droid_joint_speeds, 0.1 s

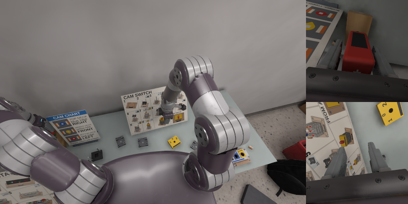R joints -10 21 45 98 0 16 -82, 383 -130 157, 1 0 -100, -100 -5 -1, 46. L joints 50 49 21 66 0 43 -41, 379 567 173, 0 0 -100, -15 99 0, 60. Torso joints 886. Base. Camera 14 -6 891, 56 -7 -82, -12 -99 0

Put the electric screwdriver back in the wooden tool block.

[0.00, 0.00, 0.00, 0.00, 0.00, 0.00, 0.00, 0.51, 0.00, 0.00, 0.00, 0.00, 0.00, 0.00, 0.00, 0.36, 0.000, 0.000, 0.000, 0.00]
